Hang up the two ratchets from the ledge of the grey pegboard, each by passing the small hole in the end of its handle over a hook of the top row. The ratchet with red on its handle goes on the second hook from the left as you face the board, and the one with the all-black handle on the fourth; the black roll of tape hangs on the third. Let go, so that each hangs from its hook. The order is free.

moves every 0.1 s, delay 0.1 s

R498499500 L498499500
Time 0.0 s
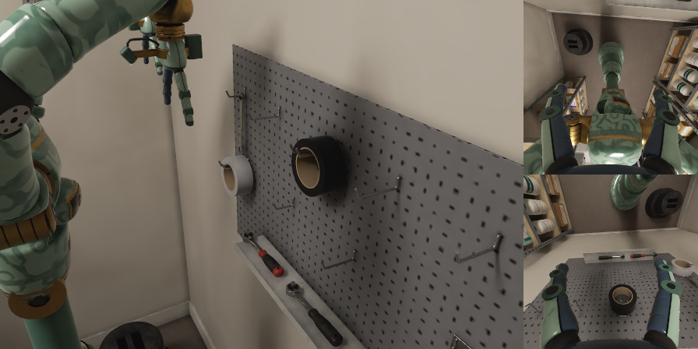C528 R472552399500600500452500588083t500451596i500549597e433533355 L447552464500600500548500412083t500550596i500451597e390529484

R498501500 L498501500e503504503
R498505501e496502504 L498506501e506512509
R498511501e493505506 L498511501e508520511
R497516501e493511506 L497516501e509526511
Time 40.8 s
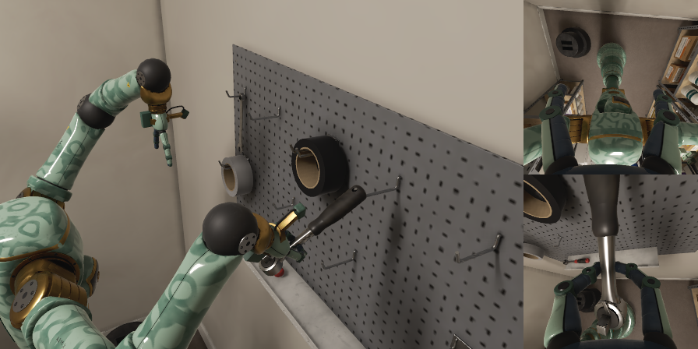C528 R516602385554558562555531423008t500488596i500507595e455624338 L447601464500600500548500413083t500550596i500451597e401588495

R503507503504500492500
R502506503504500493500
R501504503503500495500
hold
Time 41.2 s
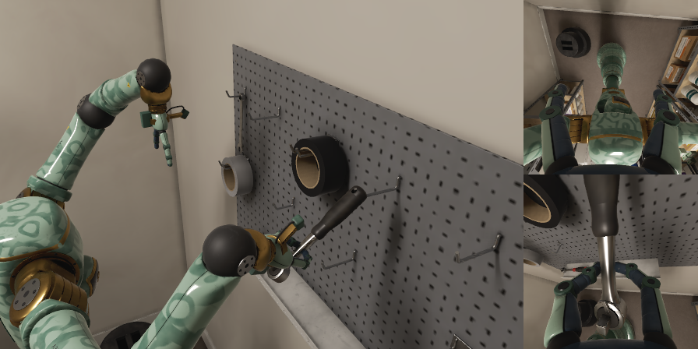C528 R518605386560547565559529424008t500488596i500507595e453628335 L447601464500600500548500413083t500550596i500451597e401588495

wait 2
R497499500t500513494i500481488
R497500500t500500499i500499500
R497500500t500498500i500502500
R496500500t500496500i500504500
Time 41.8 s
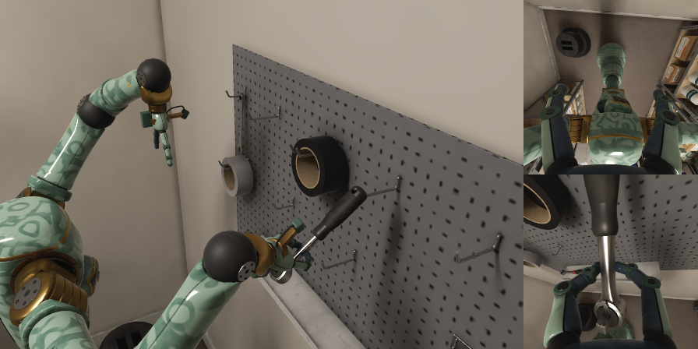C528 R519606386561545565559529425010t500487596i500507595e452629334 L447601464500600500549500413083t500550596i500451597e401588495

R494499499497501502500t500490500i500512500
R493499499493502504500t500478500i500525501
R492500499489503506500t500479500i500526501
R491500498487504508500
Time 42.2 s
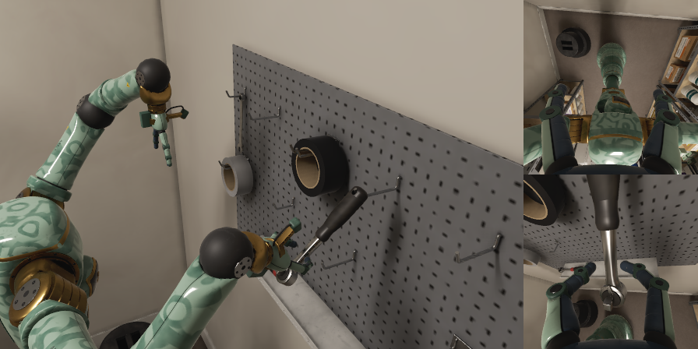C528 R517606386560550562557527423032t500476596i500518596e453628335 L447601464500600500548500413083t500550596i500451597e401588495

R489501497487505509500t500494500
R487502497486505509500i500504500
R485505496486504509500
R485506496487504508500
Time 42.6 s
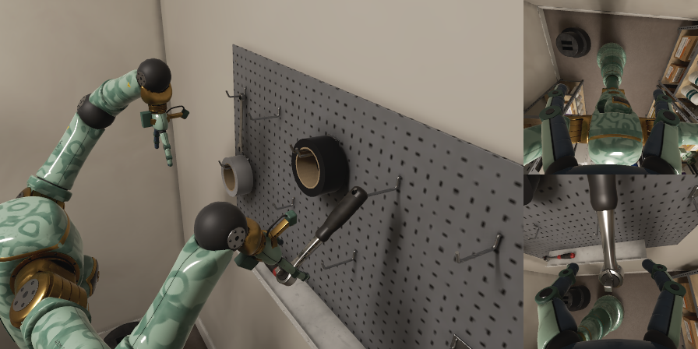C528 R513608384556569546549517415065t500461596i500537597e455624338 L447601464500600500549500413083t500550596i500451597e401588495

R487506497488503507500
R489505498491503506500
R493502499495502503500
hold
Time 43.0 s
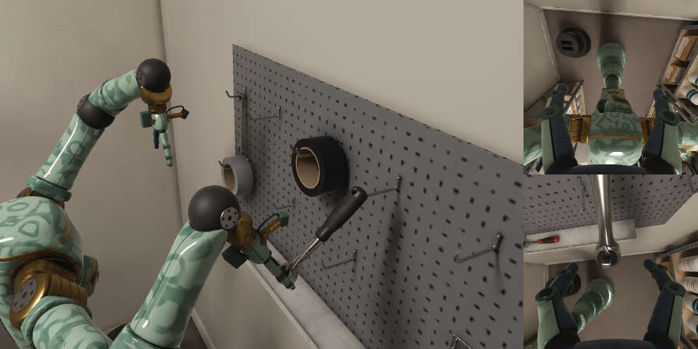C528 R508611382550581530543507410066t500461596i500538597e456622339 L447601464500600500549500413083t500550596i500451597e401588495

hold
R500504505501501499500t500507500i500494500
R503509510501503497500t500513500i500488500
R506510509i500488500
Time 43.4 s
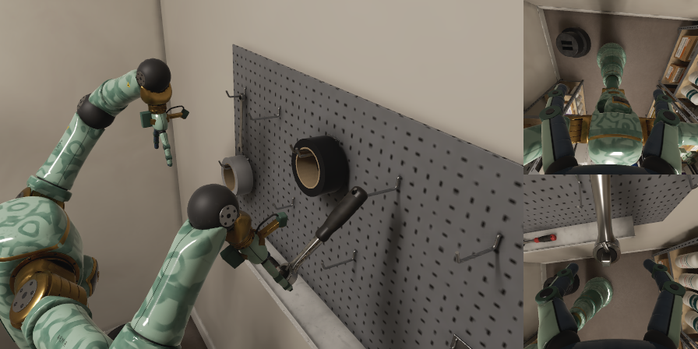C528 R508612382550582529542506409064t500462596i500537597e456622339 L447601464500600500548500413083t500550596i500451597e401588495

R507509506501501498500i500488500
R504505504t500503500i500488500
Rt500503500i500495500
Rt500504500i500495500
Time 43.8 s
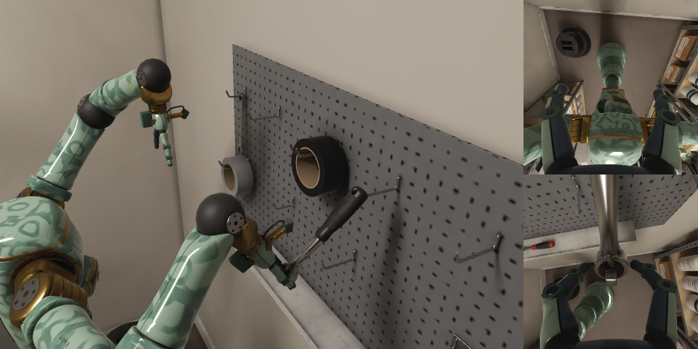C528 R512616385553580529540506409038t500474596i500523597e456624339 L447601464500600500549500413083t500550596i500451597e401588495

Rt500504500i500496500
Rt500505500
Rt500503500i500499500
Rt500516495i500476490
R498499501500501500500t500529485i500460471
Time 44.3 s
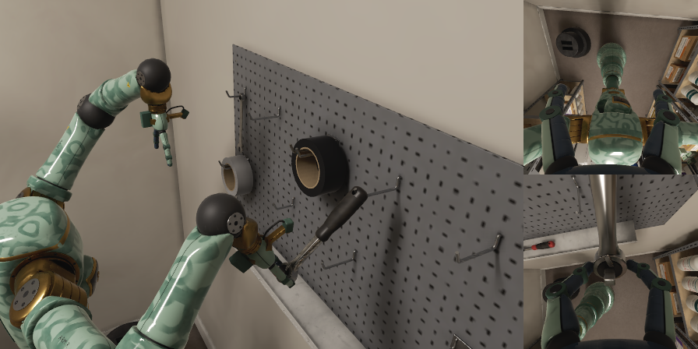C528 R512616385553580529540506409031t500478597i500520597e457624339 L447601464500600500548500413083t500550596i500451597e401588495

R497498505503502501500t500534478i500457460
R495497511506503503500t500532481i500459465
R494496516510505504500t500530483i500460469e500494502
R494495519512506504500t500529485i500460471e500494502
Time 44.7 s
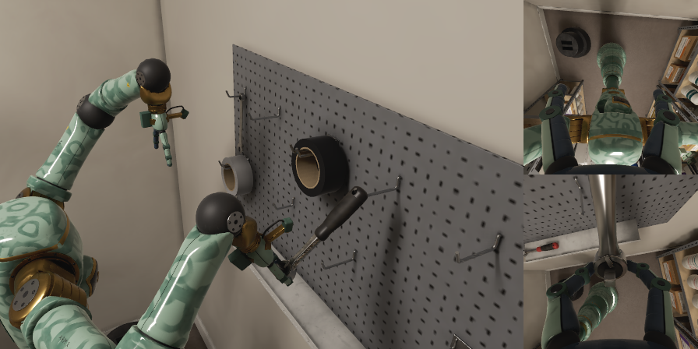C528 R511616387552580531537511408027t500481596i500518596e457624340 L447601464500600500548500413083t500550596i500451597e401588495

R493494520513506504500t500528485i500461472e502497503
R493495520513506504500t500525488i500464477
R494496517511506503500t500526488i500463476
R496498512507504501500t500527487i500462475
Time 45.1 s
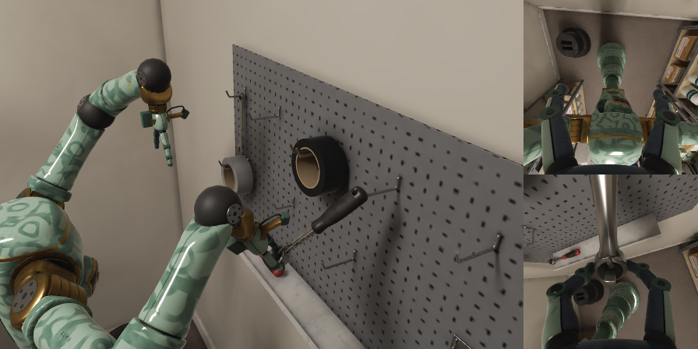C528 R509614396550577541528530409027t500481596i500518596e457622341 L447601464500600500549500413083t500550596i500451597e401588495

R500502499500498497500t500520492i500469484
R503505488495494494500t500512496i500479492
R501502498500499497500t500515495i500475489
R498497512506505501500t500519493i500471486
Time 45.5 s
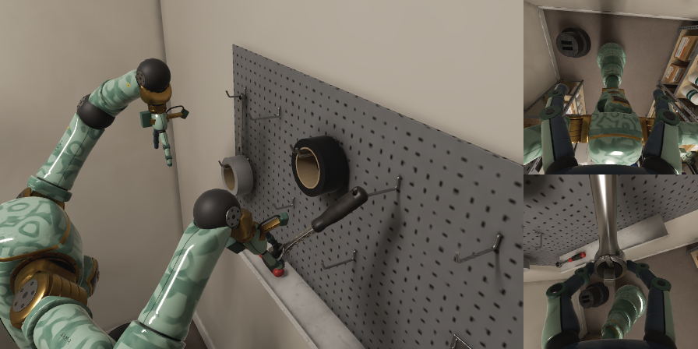C528 R509615396552574543529532410028t500480596i500518597e457624340 L447601464500600500549500413083t500550596i500451597e401588495

R500500505502501498500t500525490i500466480
R503504492496495495500t500528486i500463475
R501501499500499497500t500530484i500461471
R498496513508505501500i500460470
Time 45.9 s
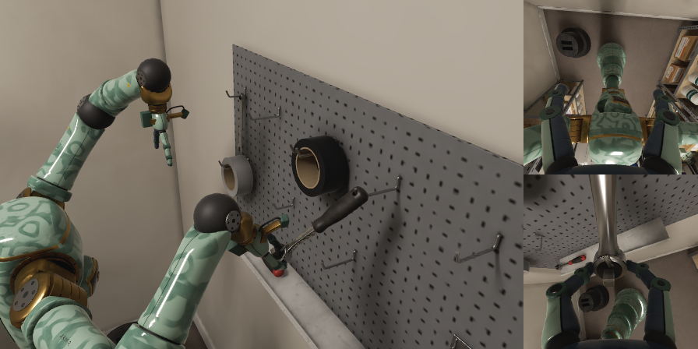C528 R510616397554572544530532410027t500480596i500518596e456625339 L447601465500600500549500413083t500550596i500451597e401588495

R497496514507505502500i500461471
R498497507503502501500t500529485i500461473
hold
hold
